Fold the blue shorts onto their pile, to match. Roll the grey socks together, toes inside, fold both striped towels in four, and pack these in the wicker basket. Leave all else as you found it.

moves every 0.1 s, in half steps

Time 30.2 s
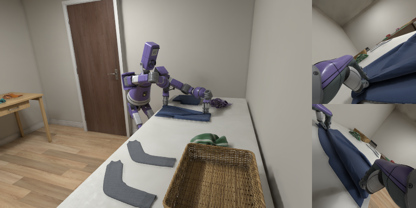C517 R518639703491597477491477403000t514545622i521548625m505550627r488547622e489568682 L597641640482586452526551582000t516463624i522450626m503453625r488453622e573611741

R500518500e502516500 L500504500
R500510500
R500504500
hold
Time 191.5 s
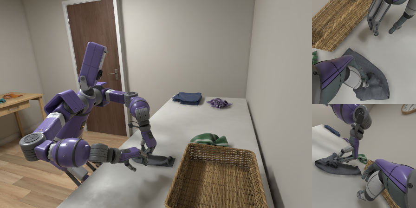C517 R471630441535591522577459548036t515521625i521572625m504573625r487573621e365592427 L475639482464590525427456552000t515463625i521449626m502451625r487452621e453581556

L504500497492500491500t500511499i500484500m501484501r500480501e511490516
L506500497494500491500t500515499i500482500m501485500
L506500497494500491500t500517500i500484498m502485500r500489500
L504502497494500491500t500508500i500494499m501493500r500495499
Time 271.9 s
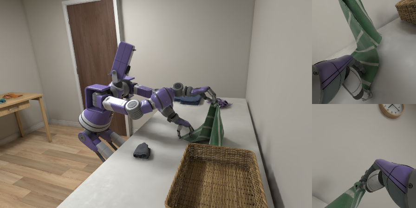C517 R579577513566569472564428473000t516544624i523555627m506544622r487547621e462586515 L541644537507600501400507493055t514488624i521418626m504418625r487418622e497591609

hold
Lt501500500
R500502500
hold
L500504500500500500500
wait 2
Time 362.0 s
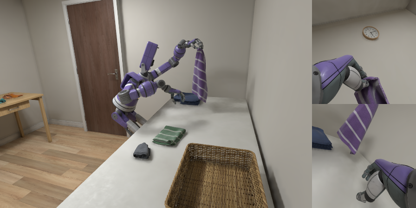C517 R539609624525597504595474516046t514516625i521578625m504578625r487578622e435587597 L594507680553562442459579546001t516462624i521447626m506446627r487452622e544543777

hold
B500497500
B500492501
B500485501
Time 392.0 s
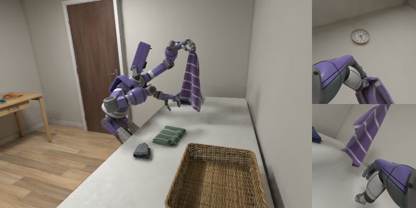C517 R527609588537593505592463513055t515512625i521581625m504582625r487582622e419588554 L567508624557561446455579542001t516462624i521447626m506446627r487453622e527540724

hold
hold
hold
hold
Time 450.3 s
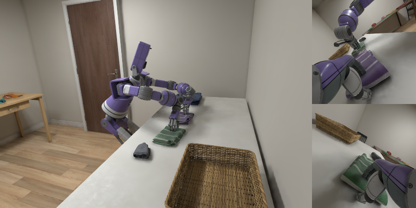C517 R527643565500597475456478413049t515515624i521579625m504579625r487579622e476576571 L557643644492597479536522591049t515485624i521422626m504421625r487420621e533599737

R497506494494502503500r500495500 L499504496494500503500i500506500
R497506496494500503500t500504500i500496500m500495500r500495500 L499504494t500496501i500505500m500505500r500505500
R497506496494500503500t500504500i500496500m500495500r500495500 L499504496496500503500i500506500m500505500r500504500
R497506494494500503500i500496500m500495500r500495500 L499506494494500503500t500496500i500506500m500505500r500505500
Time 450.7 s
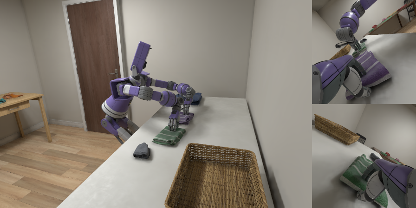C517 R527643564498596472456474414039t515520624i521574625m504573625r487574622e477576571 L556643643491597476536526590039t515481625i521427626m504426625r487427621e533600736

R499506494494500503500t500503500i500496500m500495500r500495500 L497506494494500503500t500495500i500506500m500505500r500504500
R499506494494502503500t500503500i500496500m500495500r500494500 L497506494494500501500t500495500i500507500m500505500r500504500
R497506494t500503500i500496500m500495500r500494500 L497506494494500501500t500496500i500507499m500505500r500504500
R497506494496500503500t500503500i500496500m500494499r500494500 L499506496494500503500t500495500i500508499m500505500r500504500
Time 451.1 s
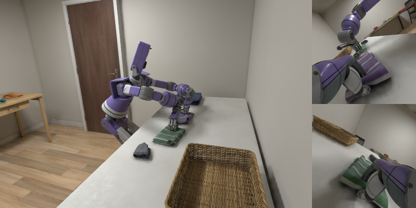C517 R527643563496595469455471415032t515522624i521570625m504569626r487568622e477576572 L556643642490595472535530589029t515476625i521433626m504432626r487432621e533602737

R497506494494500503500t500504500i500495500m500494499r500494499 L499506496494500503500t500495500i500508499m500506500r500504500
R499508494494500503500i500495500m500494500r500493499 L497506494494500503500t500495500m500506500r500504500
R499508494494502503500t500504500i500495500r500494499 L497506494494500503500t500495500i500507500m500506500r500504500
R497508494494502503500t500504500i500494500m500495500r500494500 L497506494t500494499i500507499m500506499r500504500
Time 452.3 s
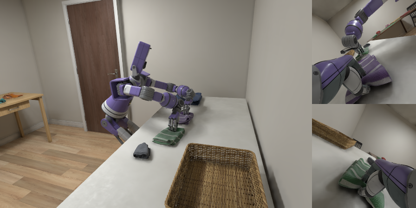C517 R525643561493592462456463418013t515528626i522555627m504556627r487554623e479577573 L555643640486593465534538586016t515474624i521443626m504443626r487446622e532605736

Rt502527492i498483494m500491496r501495498 Lt505457481i499524489m501513493
Rt504541483i498476489m501488493r501494497 Lr501504499
Rt506545478i497473486m501486492r501493497 Li502523489r502508496
Rm501485492 Lt507461481i501524489m502514494
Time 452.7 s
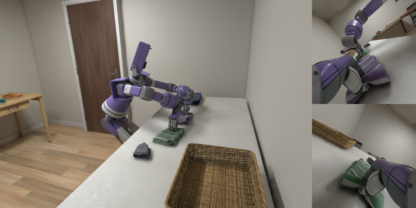C517 R525643560493592462456462418008t515532625i521554627m504556626r488552622e479577573 L555643640486593465534538586010t513469624i519444625m503444625r487446623e532605736

Lt507460481
Ri497471486 Li500525489r501506497
Rt505541479 Lm500515493
Lt505459480i498526488
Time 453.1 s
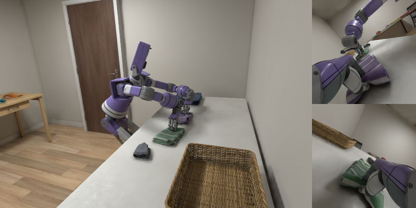C517 R525643560493592462456462418007t515533624i521555627m503556626r488552622e479577573 L555643640486592464534538586010t515470624i520444626m505445626r488448621e532605736

R500500500t505542479m501484493 L500498498504500499500
R500488498504498497500 L499486496506500497500t506458480m500515493
R497468494507498493500t506542478i497470485 L497466492507500493500i498526488
R496446489508496488500t506543478e465460476 L494446491508500490500t506457479m502515493e512456500
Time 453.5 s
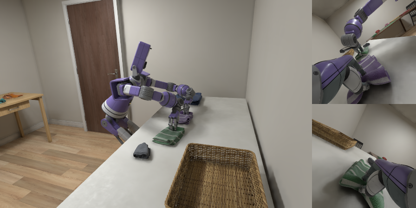C517 R525640560495593464456465417006t515533625i521554627m500554626r488550621e476575571 L555640639488594467535535587009t515470624i522445626m501447626r488449621e532602736

R495434485510494488500r500496498 L493434485508500488500i497527487e514448498
R497432482510494488500 L495432483506498489500t506456479i498527487m504515493e513450494
R496434478508494488500m504486493 L496436478506496491500e512454488
R498436476508494488500 L498436476506496491500t505455478i497527487
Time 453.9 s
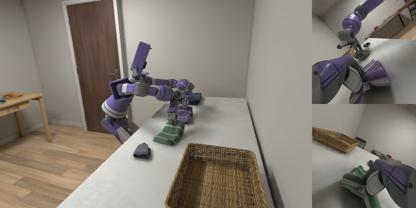C517 R525626557505595470457475413006t515532625i521553627m501553626r487549621e468567566 L554626636496596472537527589009t516470625i521446626m505448626r488450621e535592735

R499444474508494488500 L497442474506498491500m500516492
R502450475506494489500t505544477m504486493r501497499 L498448476504498491500
R500462478505496493500 L498462480503498493500i497527487
R499472484503498495500 L499472486503500493500t505453477
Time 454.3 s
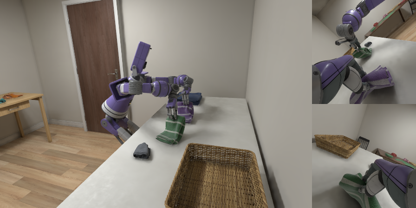C517 R525616552513596475459482410006t515532625i521553626m501553626r488548620e460563562 L554616631502597475537522590009t515471625i521447626m503448626r488450620e537585731

R500484490502498498500r501497499 L501484492i497527486
Rt505545477 Li497527486m502516492
Rm504486493 Lt506452477
hold
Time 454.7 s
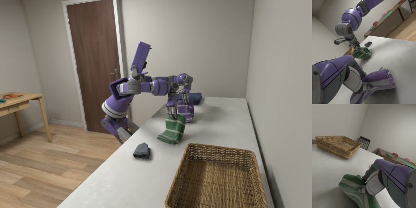C517 R525614550514596476460483410006t516532625i521553626m501553626r488547621e458562562 L554614630504597476537521590008t515472626i522448626m504449627r488451620e537584729

hold
Li496527486
hold
R500502502
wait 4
R501488496502500498500 L501488496502498498500
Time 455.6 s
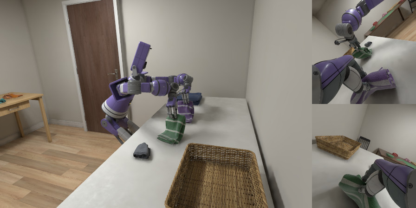C517 R525614551514596475460483410006t516532625i521553626m501553626r488547621e459562562 L554614630504597476537521590008t516472626i522448626m504449627r488451620e537584730

R504474491501498496500e494484501 L504474491501498496500
R510456486501496494500 L508456486503498493500
R515446483503496491500 L512446486503498491500
R517442483503496491500 L514440485502498489500t505451476e502456475
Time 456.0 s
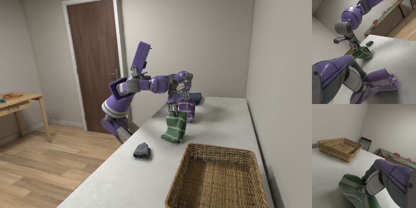C517 R527606548518596477461485409006t516532625i521553626m501553626r488547621e457559562 L556606628508597478537518591009t516472626i522448626m504449627r488451620e537579726

R520438484503496491500 L516438487502496489500e500454478
R522438488501496492500i496471485 L518440489504496491500e496456478
R525440489501496492500 L519442491504498491500e495460474
R529442491501498492500 L523442492503498491500e497462470
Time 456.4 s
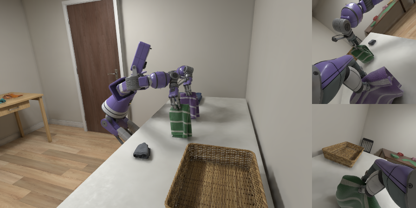C517 R532594545524595479463489408006t516531625i522553626m501552626r488547621e457555563 L560594626515597480536513592008t515472626i522448626m504449627r488451620e537570721

R529444491501498494500 L523442494503498491500m501517491e495466470
R527450493501498494500 L524450496503498493500e493468473
R526454495501498494500 L522456496503500493500e491466475
R520470498501500496500 L516470497503500495500e493478481
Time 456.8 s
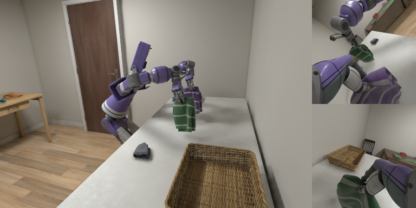C517 R538583544528594480464491407006t516531625i522553626m501552626r488547620e460551566 L565583625520596482536510593008t516472626i522448626m505449627r488451620e535563716

R514480499 L512478498
R508488501500500498500 L508486499502498498500i496527486
hold
hold
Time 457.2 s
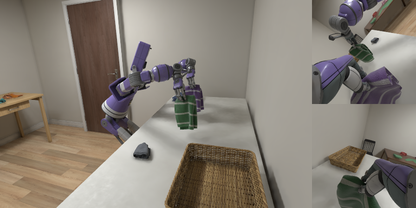C517 R540580544529594480463492407006t516531625i522553626m501552626r488547620e461550568 L566580624521596483536508593008t516472626i522448626m505449627r488451620e535561714

hold
hold
hold
hold
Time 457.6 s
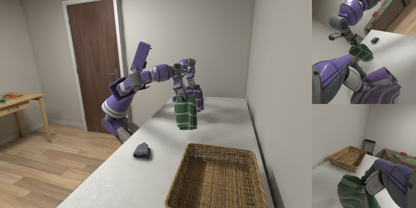C517 R540580544529594480463492407006t516531625i522553626m501552626r488547620e461550568 L566580624521596483536508593008t516472626i522448626m505449627r488451620e535561714

hold
hold
hold
hold
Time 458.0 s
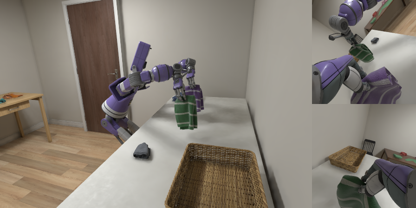C517 R540580544529594480463492407006t516531625i522553626m501552626r488547620e461550568 L566580624521596483536508593008t516472626i522448626m505449627r488451620e535561714

hold
hold
hold
hold
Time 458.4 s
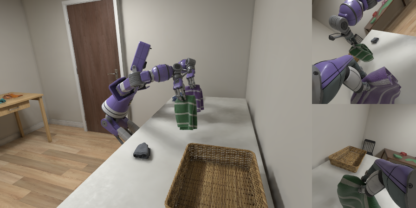C517 R540580544529594480463492407006t516531625i522553626m501552626r488547620e461550568 L566580624521596483536508593008t516472626i522448626m505449627r488451620e535561714

hold
hold
hold
hold
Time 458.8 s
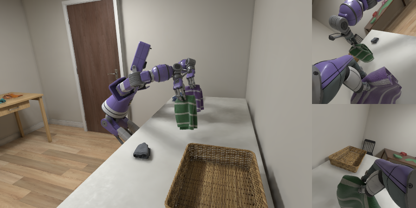C517 R540580544529594480463492407006t516531625i522553626m501552626r488547620e461550568 L566580624521596483536508593008t516472626i522448626m505449627r488451620e535561714

hold
R512488500 L509488503500500498500
R524478500502500498500 L517476503
R539464501503498495500 L527462505499500496500
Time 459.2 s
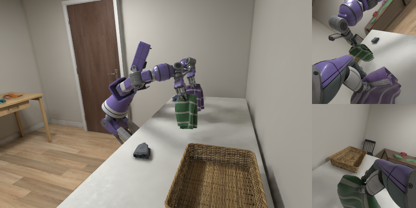C517 R542578544530593480463492407006t516531625i522553626m501552626r488547620e464549569 L568578625522596483536508593008t516472626i522448626m505449627r488451620e534560713

R549456501503498493500 L536452506499500494500
R553450501501498492500 L540446507497500492500
R555450500501498492500 L540446507497500492500
R551452501 L538452505499500492500
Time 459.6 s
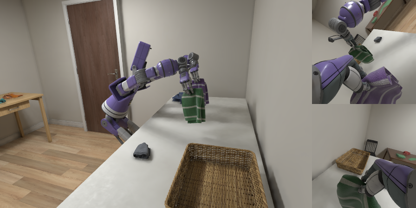C517 R553568544534592483464495407006t516531625i522552626m501552626r488547620e473546578 L576567626526595481536509593008t516472626i522448626m505449627r488451620e531554705

R543462500501500494500 L531458505
R531470501 L527468503499498496500
R520478500499500496500 L515480503499498496500e448464416
R512488500 L505490503e460478438
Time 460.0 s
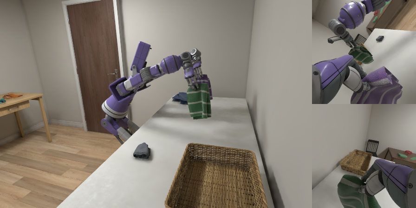C517 R560562544536592483464497407006t516531625i522552626m501552626r488547620e481545587 L582561627529594480537509593008t516472626i522448626m505449627r488451620e523547690

Le481490473
hold
hold
hold
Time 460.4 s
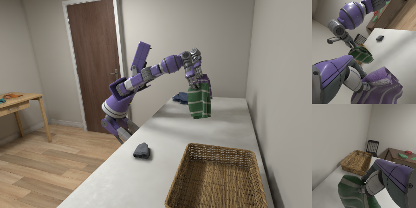C517 R561562544537591483464497407006t516531625i522552626m501552626r488547620e482545588 L582560627529594480536508593008t516472626i522448626m505449627r488451620e520546687

hold
hold
hold
B500499500
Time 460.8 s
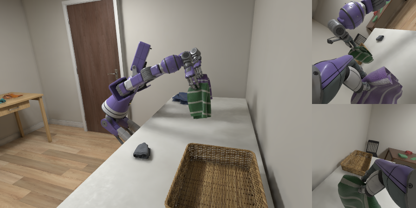C517 R561562544537591483464497407006t516531625i522552626m501552626r488547620e482545588 L582560627529594480536508593008t516472626i522448626m505449627r488451620e520546687

B500497500
B501494500
B501492500
B501489500
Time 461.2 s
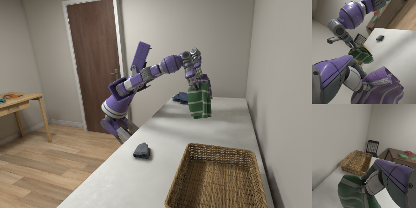C517 R560562542537591483464497407006t516531625i522552626m501552626r488547620e482545586 L581560625529594480536508593008t516472626i522448626m505449627r488451620e520546685

B501487500
B502485500
B502483500
B502481500
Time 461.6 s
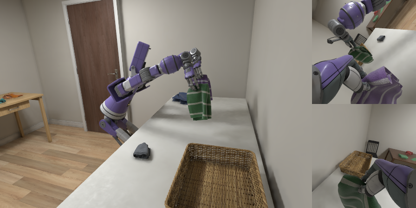C517 R559561536537591483464497407006t516531625i522552626m501552626r488547620e480545580 L580560619529594480536508593008t516472626i522448626m505449627r488451620e518546679

B502479500
B502477500
B503475500
B503474499
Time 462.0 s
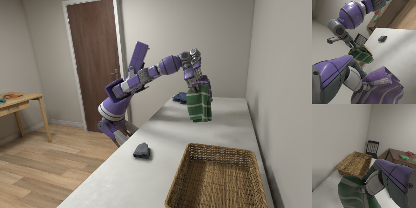C517 R557562527537591483464497407006t516531625i522552626m501552626r488547620e478545571 L577560610529594480536508593008t516472626i522448626m505449627r488451620e516546670

B503472499
B503470500
B504468500
B504466500
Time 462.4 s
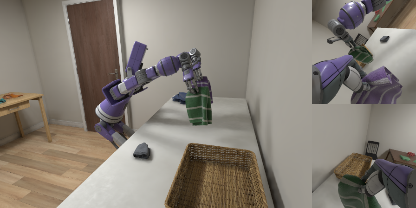C517 R553561515537591483464497407006t516531625i522552626m501552626r488547620e475545559 L574560598529594480536508593008t516472626i522448626m505449627r488451620e513546658

B504465500
B504464500
B504463500
B504462500
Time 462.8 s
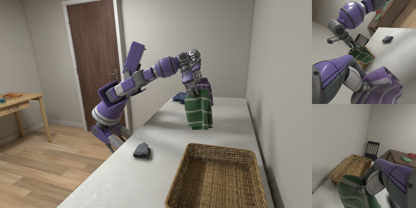C517 R550561500537591483464497407006t516531625i522552626m501552626r488547620e471545544 L571560583529594480536508593008t516472626i522448626m505449627r488451620e510546643

B504462500
B504461499
B504460499
B504458500
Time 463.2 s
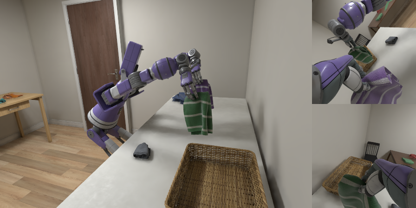C517 R546561485537591483464497407006t516531625i522552626m501552626r488547620e467545529 L567560567529594480537508593008t516472626i522448626m505449627r488451620e506546627

B505457500
B505458500
L500500502 B505457500
B504457500
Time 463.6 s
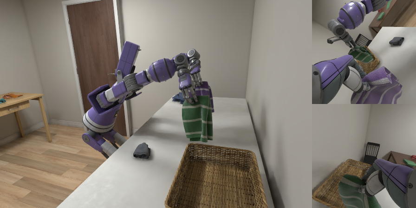C517 R542562467537591483464497407006t516531625i522552626m501552626r488547620e463545511 L563560550529594480536508593008t516472626i522448626m505449627r488451620e501546610

B504457499
B505457499
B505457500
B505458500
